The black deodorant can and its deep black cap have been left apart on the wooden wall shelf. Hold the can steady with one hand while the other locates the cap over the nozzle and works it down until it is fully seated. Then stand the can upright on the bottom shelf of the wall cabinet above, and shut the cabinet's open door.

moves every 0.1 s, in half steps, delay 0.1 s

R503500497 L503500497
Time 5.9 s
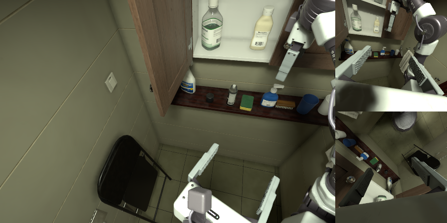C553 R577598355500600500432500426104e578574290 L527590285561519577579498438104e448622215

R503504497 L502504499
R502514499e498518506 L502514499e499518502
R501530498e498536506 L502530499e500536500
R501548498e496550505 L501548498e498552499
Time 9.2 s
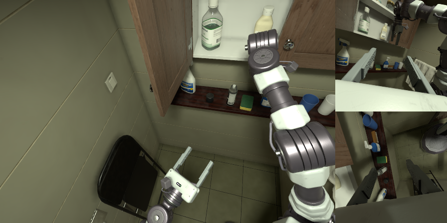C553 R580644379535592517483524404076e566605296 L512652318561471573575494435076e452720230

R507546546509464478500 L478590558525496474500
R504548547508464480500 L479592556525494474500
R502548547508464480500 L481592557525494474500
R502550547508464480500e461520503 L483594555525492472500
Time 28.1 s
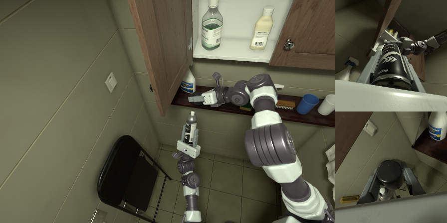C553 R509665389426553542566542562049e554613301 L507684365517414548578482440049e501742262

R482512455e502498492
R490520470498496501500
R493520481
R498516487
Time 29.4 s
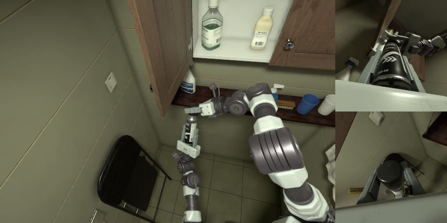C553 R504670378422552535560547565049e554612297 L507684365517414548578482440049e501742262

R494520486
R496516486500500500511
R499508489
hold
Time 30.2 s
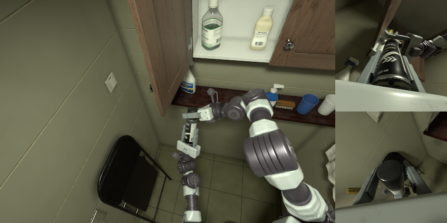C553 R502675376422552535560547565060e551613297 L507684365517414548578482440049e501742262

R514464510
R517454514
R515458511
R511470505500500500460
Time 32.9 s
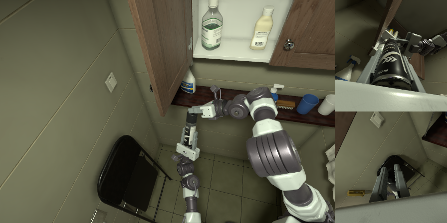C553 R504671377421549538560547565018e553612296 L506688364517414548578482440049e500743260

R488544469
R492536472
R494526479
R496512484
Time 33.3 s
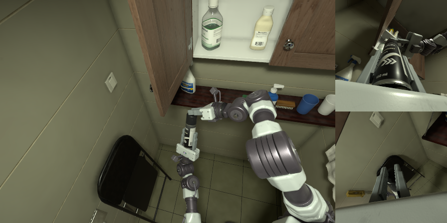C553 R504672377422548539561547565018e552612295 L506689364517414549578482441049e500744260

R502494494 L508458509502500499500
R506478502 L508462507
R508474507
R506476506497498497540
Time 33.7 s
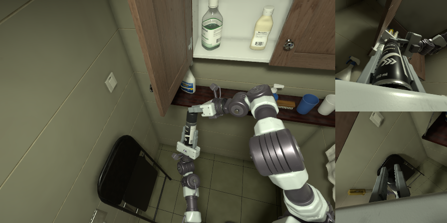C553 R505669378422551536560547564018e554611296 L507685365517414548578482441049e501742261

R505484504498500499540
R502488499500500500540
R501494496500500500540
R501496496500500500539
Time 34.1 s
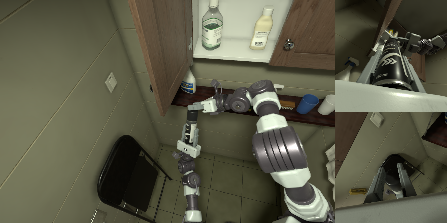C553 R506666379422552535560547564036e556610297 L507684366517414548578482440049e501741262

hold
R501498496
hold
hold
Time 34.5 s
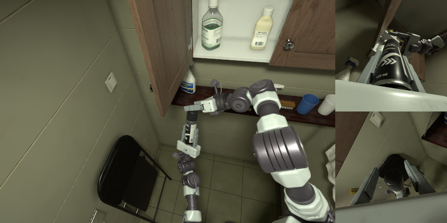C553 R506666379422552535560548564070e556610297 L507684366517414548578482440049e501742262

hold
R499504491502500501500
R496514486
R492530479503502503500
R489542474505502504500
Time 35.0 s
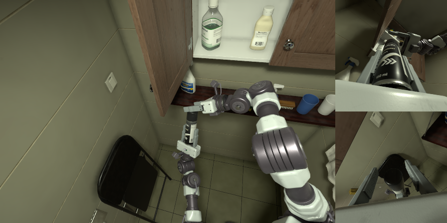C553 R505667378422551535560547564070e555611297 L507684366517414548578482440049e501742262

R487550469505504506500
R487552469505504506500
R487554469505504506500e471518498
R488550471505504504500e483512501
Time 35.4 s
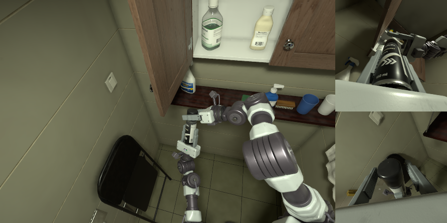C553 R503677374421548538560548564070e550614295 L507684365517414548578482440049e501742262

R491536476505502504500e495506503
R495522482503502503460e501502504
R499510489501500502460e500502506
R500502494500500500460e496502505
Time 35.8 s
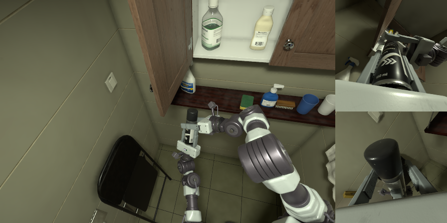C553 R501685370421544541560547565070e548615294 L507684366517414548578482440049e501742262

R499500496500500500460e494504505
R499498496500500500460
R500498494500500500460
R500498494500500500490
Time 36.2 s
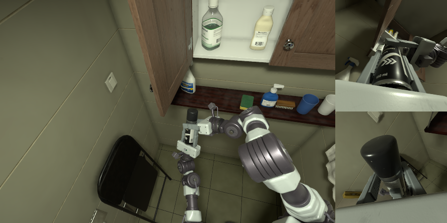C553 R501685369421544542560547564050e548614295 L507684365517414548578482440049e501742262

R502498494500500500490
R502498494500500500490
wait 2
L499496496500500500517
hold
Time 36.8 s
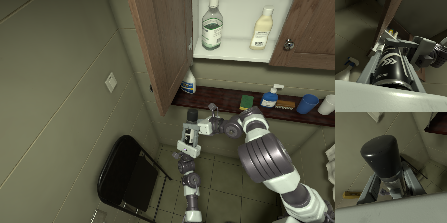C553 R501685369421544542560547564049e548614295 L507684365517414548578482440049e501742262

hold
hold
hold
hold
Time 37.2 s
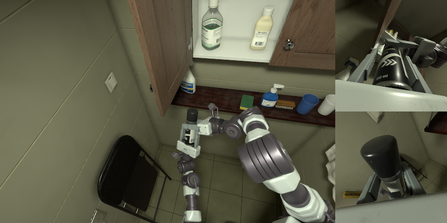C553 R501686369421544542560547564049e548615294 L507683365517414548578482440066e501742262

R501490498 L500502494
R503482503 L497512489
R507468512 L494530477
R510450522 L490550465
R516442530500500500500 L485572454
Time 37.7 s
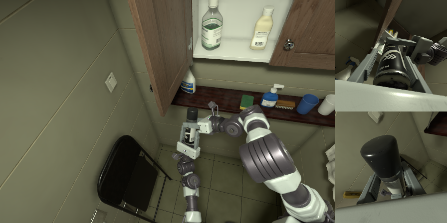C553 R501683371421545542560547564049e549614294 L506686364517414548578482440066e501743261

R524450532499502498500 L477586445500500500500
R533474535498504493500 L469594443496498501500
R546496541496508486500 L460590446493494504500
R563502553498514480500e511500520 L451586449490492505500
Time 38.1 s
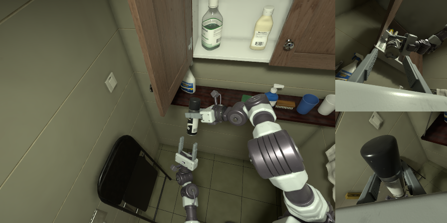C553 R505675377422547542562547563049e553611296 L502702355516414549579481441066e499751251

R579486564501522477500e508498509 L444578451488492505500
R588458569505530476500e503496490 L441574455486490506500
R584432566511534478500e494496477 L439570454484490505500
R577412557516534482500e490496470 L438568456486490506500
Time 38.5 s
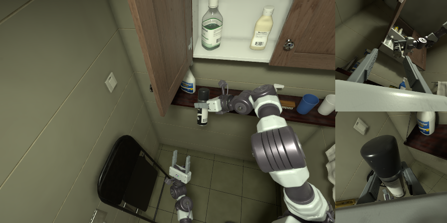C553 R519673390435557551575537554049e556611297 L492719346516420557582479447066e493758238

R568398552520534483500e487500469 L436572455484490505500
R563390548521534486500e486502471 L438572458484488505500
R559388547522534488500e491500474 L438574458484488505500
R559386545522534488500e500496479 L440570458486490506500
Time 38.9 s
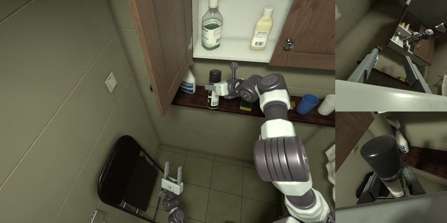C553 R533655401456557569589522539049e554610291 L480733338515427567587477456066e488760227

R560386542522534488500e502496486 L445564460486490504500
R560386542522534488500e501498496 L457552468489492503500
R560384542522534488500e495504509 L470536476493494502500
R561390546522534490500e492508525 L481518486495498503500
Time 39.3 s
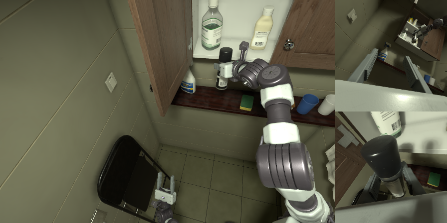C553 R544634410478548585598510520049e555609287 L469746331512434574590476464066e485761220

R561400552520534489500
R556422563517532491500
R552448577513530491500
R547476586509528497500
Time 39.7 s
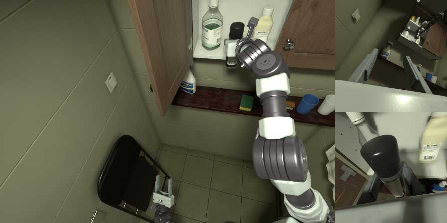C553 R555614421501538593600502498049e554610294 L466749330512436576591476465066e484761218

R540496588507524498500
R534506581504522499500
R531510576504520499500
R527514561504516499500
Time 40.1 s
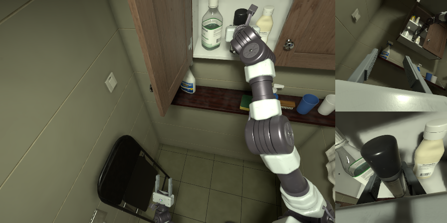C553 R563613438518534592598500481049e556616312 L466749330512436576591476465066e484761218

R519524539504510499500
R509526517502506501500
R502522501
R500512494
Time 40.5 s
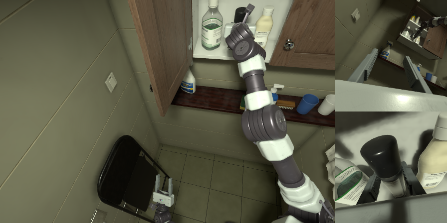C553 R567618449526532591596500473049e558622323 L466749330512436576591476465066e484761218

R500512494
hold
hold
hold
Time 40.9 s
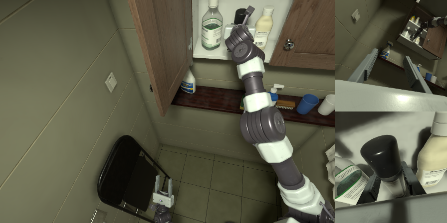C553 R567618448526531591596501472049e557622322 L466748329512436576591476465066e484761218

hold
L502500501
L501500504
hold
hold
